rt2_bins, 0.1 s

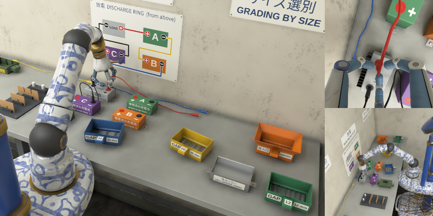R 617 110 921, 9 -20 -97, -98 17 -13, 29, tips 0 -21 133, 18 10 133, -22 14 135. Base. Camera -572 -617 1690, 79 30 -54, 39 -92 6

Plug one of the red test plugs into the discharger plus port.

0 127 128 129 141 134 128 208 128 128 128 128 128 128 129 127 128 128 128 128
